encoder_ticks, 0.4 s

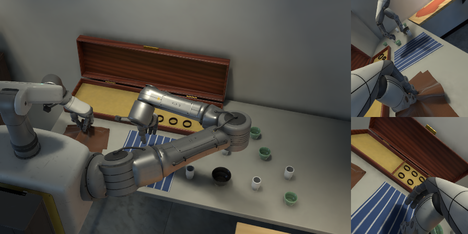R joints 66 64 -69 127 -130 78 -100, 504 -176 133, -9 0 -100, 100 1 -9, 38, tips 14 23 134, 25 78 136, 6 78 135, -11 78 132. L joints 46 53 -58 119 77 -56 -18, 535 106 68, 0 0 -100, -10 99 0, 0, tips 17 -43 134, 26 -55 136, 5 -51 136, -11 -51 131. Torso joints 740. Base. Camera -547 -536 1382, 68 16 -72, 24 -97 2
2794,2776,1260,3488,573,2934,915,38,14,23,134,25,78,136,6,78,135,-11,78,132,2573,2648,1387,3399,2923,1411,1846,0,17,-43,134,26,-55,136,5,-51,136,-11,-51,131,740,0,0,2048

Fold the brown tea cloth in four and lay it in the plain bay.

2794,2776,1260,3488,573,2933,915,39,14,23,134,25,78,136,6,78,135,-11,78,132,2584,2654,1393,3408,2933,1401,1853,0,22,-79,116,19,-31,125,5,-40,129,-11,-51,131,740,0,0,2048
